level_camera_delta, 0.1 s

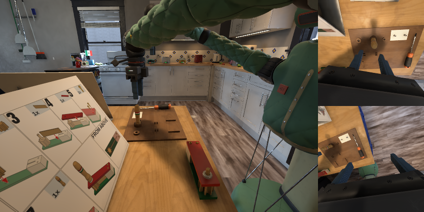R -37 -6 924, 0 100 0, 6 0 100, 110. L -90 163 593, 1 100 0, 23 0 97, 46. Camera 327, 0 34 94, 100 1 0

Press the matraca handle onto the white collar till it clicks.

R500500500500500500500 L491514514500499501500
